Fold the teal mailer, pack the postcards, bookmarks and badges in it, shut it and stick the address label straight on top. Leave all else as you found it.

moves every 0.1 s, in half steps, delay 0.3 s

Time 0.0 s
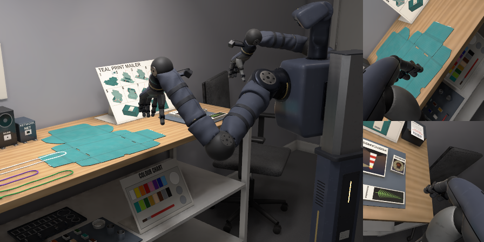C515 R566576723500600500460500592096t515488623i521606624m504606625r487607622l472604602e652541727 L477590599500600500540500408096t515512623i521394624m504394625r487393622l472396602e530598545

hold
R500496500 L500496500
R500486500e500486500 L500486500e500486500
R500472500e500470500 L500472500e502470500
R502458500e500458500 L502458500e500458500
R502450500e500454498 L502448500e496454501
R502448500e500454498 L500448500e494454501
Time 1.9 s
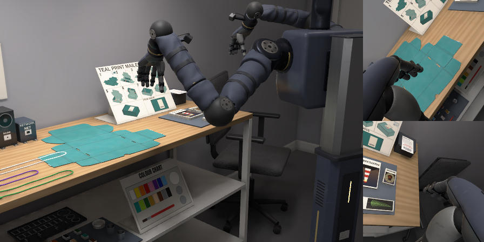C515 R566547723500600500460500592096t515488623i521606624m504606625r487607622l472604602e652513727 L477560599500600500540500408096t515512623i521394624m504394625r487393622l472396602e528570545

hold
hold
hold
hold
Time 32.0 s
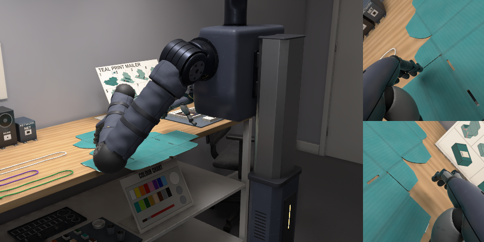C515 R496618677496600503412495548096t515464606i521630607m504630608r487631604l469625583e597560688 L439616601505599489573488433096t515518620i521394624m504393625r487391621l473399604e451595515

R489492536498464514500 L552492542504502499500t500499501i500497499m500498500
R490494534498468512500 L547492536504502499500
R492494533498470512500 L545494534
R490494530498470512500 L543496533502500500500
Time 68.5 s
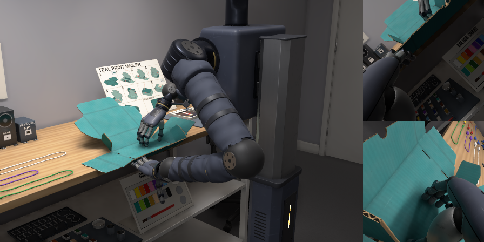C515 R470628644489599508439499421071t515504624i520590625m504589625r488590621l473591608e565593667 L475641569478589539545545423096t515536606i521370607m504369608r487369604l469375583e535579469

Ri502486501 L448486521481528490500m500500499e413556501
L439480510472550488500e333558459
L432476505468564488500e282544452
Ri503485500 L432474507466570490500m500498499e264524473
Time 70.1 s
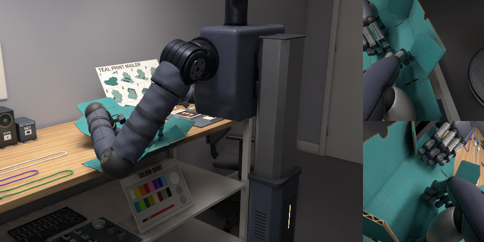C515 R470628644489599507439499421071t516504624i521590626m504589625r488590621l473591608e565593667 L452629594512598487441496420096t515536606i520370607m504369608r487369604l469375583e455598511

Ri501485500
Li501501501
hold
hold
Rt504505501 Li500502501
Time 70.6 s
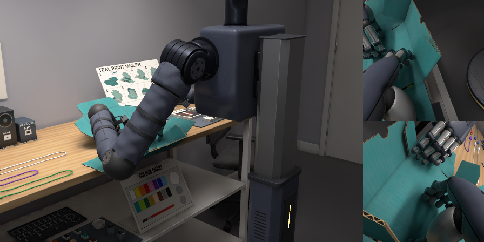C515 R470628644489599507439499421071t515504624i521590625m504589625r488590621l473591608e565593667 L454630594512598487440497420096t515536606i521369606m504370608r487369604l469375583e457598511

hold
L501502504i500502501
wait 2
Rt504506500i502485500
hold
L495500505
L477498507503502504500
L458496505505500505500
L450496486505498507500
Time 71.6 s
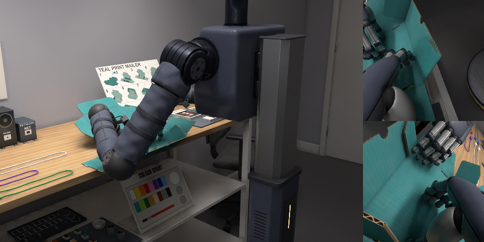C515 R470628644489599508439499421071t515504624i521590625m504589625r488590621l473591608e565593667 L454630594512598487441497420096t515536606i521371607m504370608r487369604l469375583e457598511

L451498466505496507500
L462504444507492507500
Rt504506501i502484500 L471510429512486502500
L475516419521478493500i500499500e553488400
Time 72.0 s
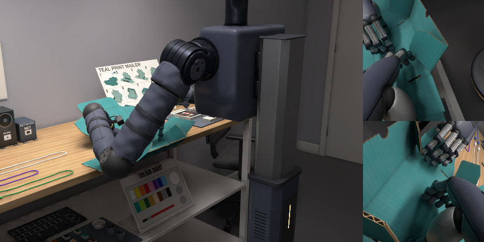C515 R470628644489599508439499421071t515504624i521590625m504589625r488590621l473591608e565593667 L449629594510599490441497419096t515536606i521371607m504370608r487369604l469375583e455597510

L483518418530468486500e579492399
Rt504507501 L516522423529462488500e610494403
L554522432522458495500e646500416
L574522446518462500500e661500436
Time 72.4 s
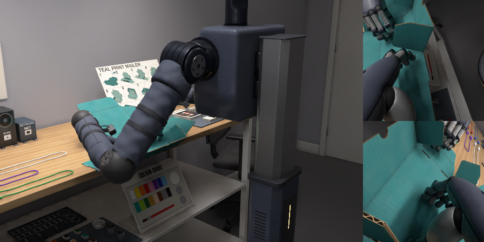C515 R470628644489599508439499421071t515504624i521590625m504589625r488590621l473591608e565593667 L440631579509600501450506414096t515536606i521371607m504370608r487369604l469375583e460593493

Rt503508500 L575522470518470502500
Ri501484500 L572522493518478502500
L571524503518480502500
L570526511516484500500
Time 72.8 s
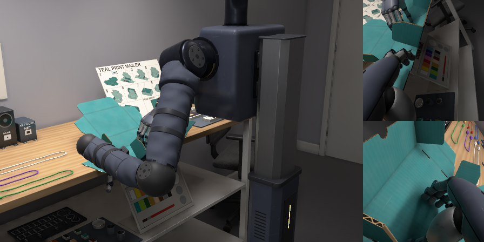C515 R470628644489599508438499421071t515503625i521589625m504589625r488590621l473591608e565593667 L447634566511597521474523406096t515536606i521370607m504370608r487369604l469375583e488593475

L573530531512490500500
L573534551508496499500
L574536559506498499500
L557518553504498499500
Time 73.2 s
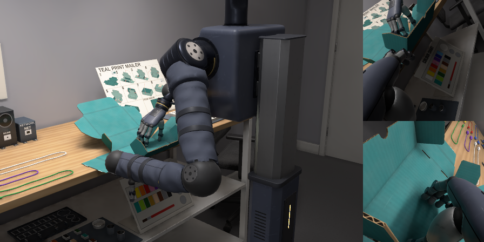C515 R470628644489599508439499421071t515504624i521590625m504589625r488590621l473591608e565593667 L464639564504593537490537408096t515536606i521370607m504370608r487369604l469375583e514591473

Rt504508500 L519474540500498500500e516508518
Ri502483501 L484440528496500499500e487514512
L469440524492500499500e471520512
L469458522492500501500l500500501e468522514
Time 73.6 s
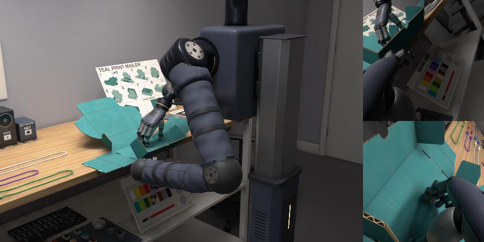C515 R470628644489599508439499421071t515504624i521590625m504589625r488590621l473591608e565593667 L479645574503591542493542410096t515536606i521370607m504370608r487369604l469375583e525593479

Ri502483500 L476474517494500501500e474518514
Rt504506501 L482494504499496496500l500499498
L486522484513486490500
Rt503505501 L489544463526478484500
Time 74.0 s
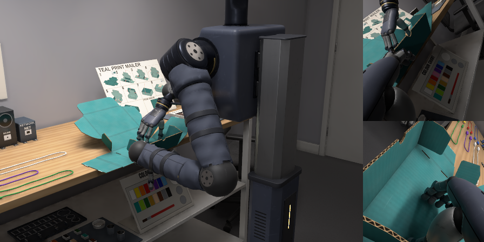C515 R470628644488599507439499421069t515505624i521590626m504589625r488590621l473591608e565593667 L475634579503592538493538408096t515536606i521370607m504370608r487369604l470376585e521596481

L488550455532472482500l499497497
L484556472534466483500e548490514
L479570513541452491500e549514554
Rt503505500 L476584548546440496500e554536600
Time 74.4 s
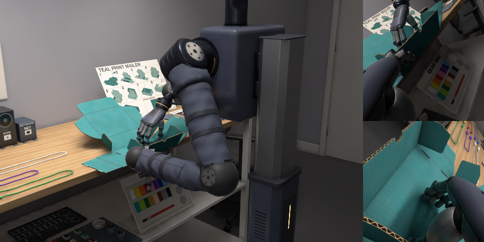C515 R470628644489599508438499421069t516505625i521589626m504589625r488590621l473591608e565593667 L472637576505588546504546411096t515536606i521370607m504370608r487369604l470377586e524594480

L476590564548434496500e546548635
Ri502484499 L472574566542442496500e517546627
L459540558522468499500e477536568
L455512544504490501500e457524512
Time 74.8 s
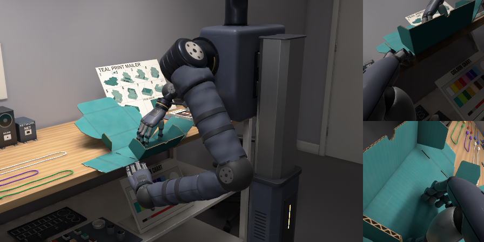C515 R470628644489599508438499421069t516505625i521589626m504589625r488590621l473591608e565593667 L468651577492570571534568436096t515536606i521370607m504370608r487369604l469375583e535596491

Rt503504501 L465502527e462514491
Rt502504500 L482494515e481506490
Ri501485500 L493480507e498496486
L494468501498502500500e505492479
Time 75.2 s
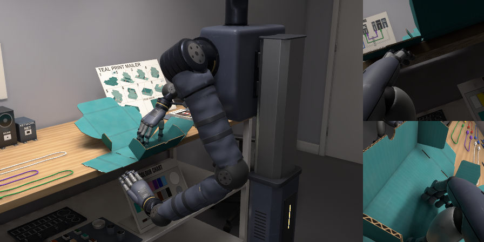C515 R470628644489599508438499421069t515505624i521589625m504589625r488590621l473591608e565593667 L460660589473556579549578462096t515536606i521370607m504370608r487369604l469375583e533604507

Ri501486501 L491464489494506499500e500488466
Rt502504501 L483460480488514500500e473486435
L476452473480526501500
L472446469472540502500
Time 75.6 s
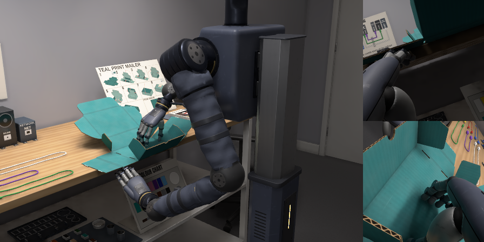C515 R470628644489599508438499421069t515505624i521588625m504589625r488590621l473591608e565593667 L457656590473556578549578461096t515536606i521370607m504370608r487369604l469375583e531604504

Rt503502501 L470444474466550502500m501498499e338446372
L468444484467556506500e318436405
L465446497471560512500i500498498m500499500
Ri502487500 L465454507476564515500i500497497
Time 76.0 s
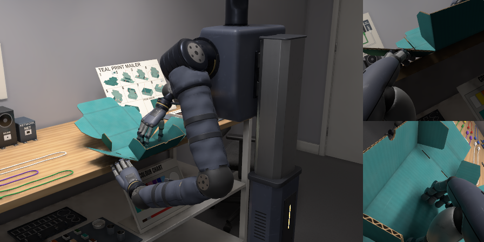C515 R470628644489599508438499421069t515506625i521589626m504589625r488590621l473591608e565593667 L454648585484565574542573446096t515536606i521370608m504371609r487369604l469375583e516599484

Ri502488500 L466460517484564516500i501496497m500501500
Rt502503500 L472470520492552513500i502495496m500501500
L486484514497530506500
L501502504502500500500i502495496
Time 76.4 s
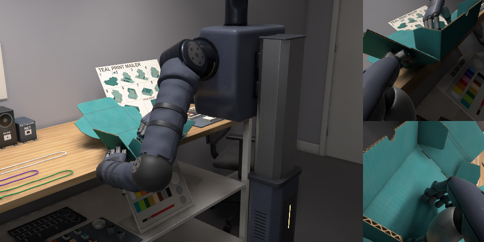C515 R470628644489599508439499421069t515505625i521588626m504589625r488590621l473591608e565593667 L448636582509582557503557418096t515536606i520373609m504369608r487369604l469375583e478585470

Rt502502500i502489501 L516524496509470491500i502495497
L525540491514450484500
L526550486514442482500e632540489
Rt502502500i502489500 L521544487512448484500e623534500
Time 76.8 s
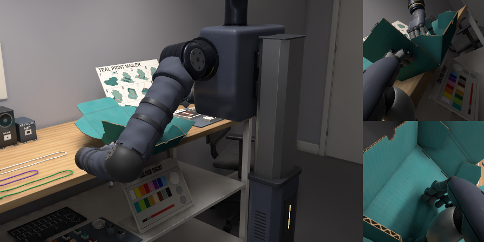C515 R470628644489599507439499421069t515505625i521588625m504589625r488590621l473591608e565593667 L445633583516584552481554418096t515536606i521371607m504370608r487369604l469375583e467584474

Ri502489500 L509526495505470491500i501500501e575518504
Ri502489500 L500510500i501501501e527506503
Rt502501500i502489500 L496504503i501502501e504500499
Rt502500500 Le500500498
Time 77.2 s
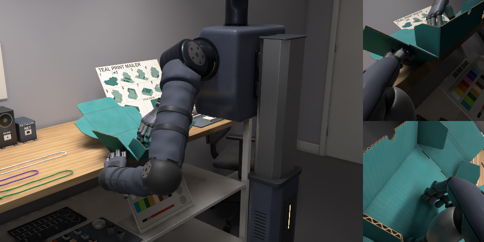C515 R470628644489599507438499421069t515505624i521588626m504589625r488590621l473591608e565593667 L450641581505577564517562424096t515536606i521367605m504370608r487369604l469375583e490591472

Li500501501
Ri502490501 L498502502500500500500
L510494487498504500500
L537480443490512499500i500501500e503442445
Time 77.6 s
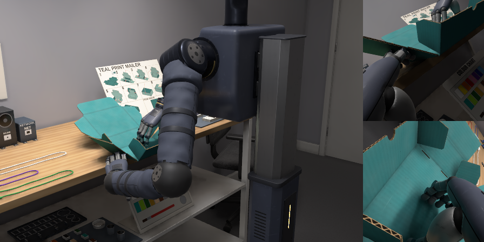C515 R470628644489599507438499421069t515505624i521588625m504589625r488590621l473591608e565593667 L450642580503577564521562425096t515536606i522369606m504370608r487369604l469375583e494592473

Ri502490501 L552456419480524501500e483402418
L542430434473538506500e431380422
Ri502490501 L520414469469546510500i499500500e376374450
Rt502499501 L497414510475546509500e351392487
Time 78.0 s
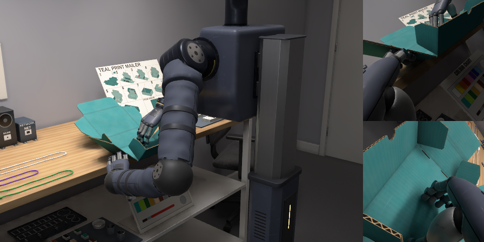C515 R470628644489599507439499421069t515505624i521589625m504589625r488590621l473591608e565593667 L453640575505578562519560422096t515536606i522370607m504370608r487369604l469375583e494587467

Ri502491500 L483422537483540506500e357418521
L475428544486534504500e380440538
L475436544488530502500e415474541
L482458547491524495500e451528545
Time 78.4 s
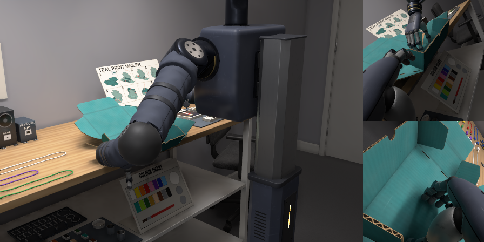C515 R470628644488599507438499421069t515505624i521588626m504589625r488590621l473591608e565593667 L459624566515589542490544411096t515536606i521371607m504370608r487369604l469375583e473562457

Rt502499500i502492501 L486482550494516487500e478572549
L489492554496512482500e489590556
Rt501498499i502492501 L491494556498512482500e492590566
L490492574495516478500e484598595
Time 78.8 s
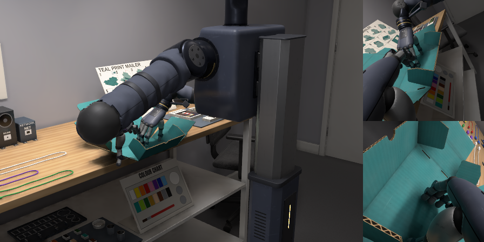C515 R470628644489599508438500421069t515505625i521588625m504589625r488590621l473591608e565593667 L455611574523593530470536412096t515536606i521371607m504370608r487369604l469375583e453557466

Ri502493501 L485488597494520471500e467594633
L483486613491524465500
L483486615491526463500
L489488584495520474500
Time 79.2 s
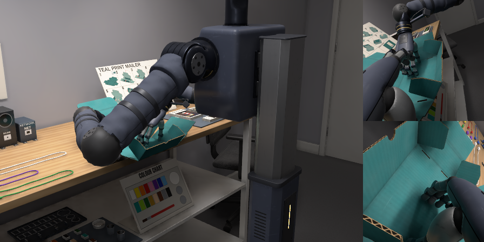C515 R470628644489599508438499421069t515505624i521588625m504589625r488590621l473591608e565593667 L455609585538589524466538414096t515536606i521371607m504370608r487369604l469375583e451576481

L495494537
Rt501497501 L497500506
L496502501500498500500
L496502503
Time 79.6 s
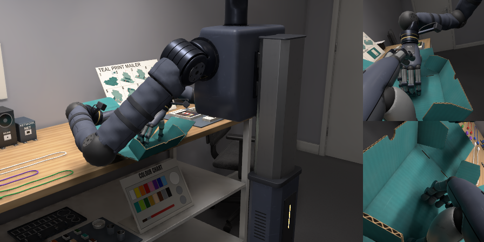C515 R470628644489599507439499421069t515505624i521589625m504589625r488590621l473591608e565593667 L453606606562578510461542418096t515536606i521371607m504370608r487369604l469375583e443588512

Rt502497500
Ri502494501
Rt502496500 Lt501500500i501499500
Lt518487509i503496498m500497500r500499500
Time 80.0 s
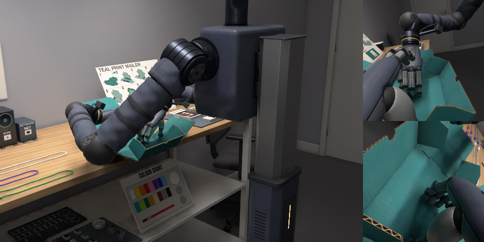C515 R470628644489599508438499421069t515505625i521588626m504589625r488590621l473591608e565593667 L453606607562578510461542418096t515536606i521371607m504370608r487369604l469375583e443588513

Lt549454512i507491494m500488499r498495499l498500500
Lt560418498i510489491m501483497r495489495l492500500
Ri503495500 Lt540398474i510488489m502481493r492488494l487501500
Rt501495499 Lt510422470m501486491r492491493l486501499
